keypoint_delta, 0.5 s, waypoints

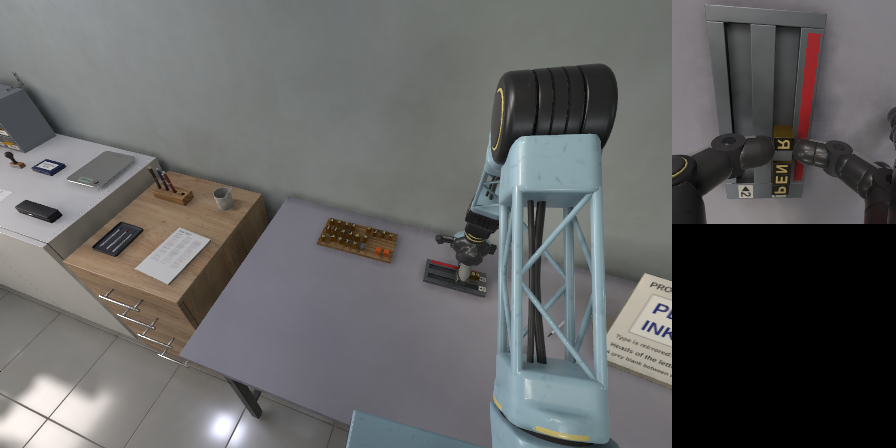R 403 865 616, 5 100 5, 32 -6 95, 15, tips 0 -20 158, 30 101 174, 0 18 161, -30 99 174. Camera 1645, 0 72 69, 100 0 0

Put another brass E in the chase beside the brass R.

R486469508504500497489499509t500500500i500522484m500501500r500525483
